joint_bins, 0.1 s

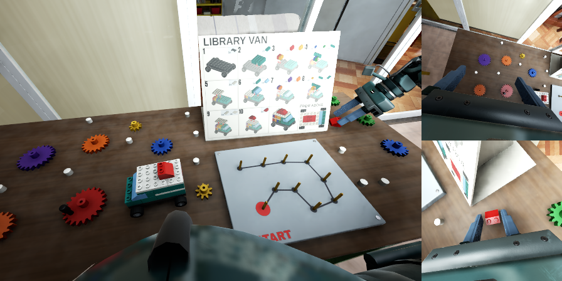R joints 84 68 -89 46 -56 85 -91, 496 -539 32, 21 49 -85, 92 -40 0, 40. L joints 16 105 29 112 107 -94 28, 369 401 340, 56 1 -83, 0 -100 -1, 110. Torso joints 230. Base. Head -10 46. Camera 109 -14 399, 69 -12 -72, -17 -99 0

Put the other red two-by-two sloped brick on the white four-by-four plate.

127 128 128 128 128 127 128 93 128 128 128 128 128 128 128 255 128 128 128 128 128 128
